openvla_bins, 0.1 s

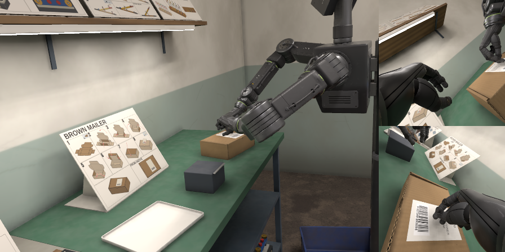R 199 26 1625, -4 100 8, -93 -1 -38, 0, tips 13 49 101, 21 39 102, 4 39 101, -8 34 52, -18 34 47. L 136 20 1409, -37 57 73, 45 80 -39, 18, tips 13 -24 104, 20 -54 105, 5 -55 105, -8 -34 55, -18 -33 50. Base. Camera 517, -9 -97 -24

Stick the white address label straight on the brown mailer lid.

136 127 122 128 128 128 0 128 128 128 128 128 128 128 128 128 128 128 128 128 128 128 128 128 128 128 128 128 55 128 128 128 128 128 128 128 128 128 128 128 128 128 128 128 128 128 128
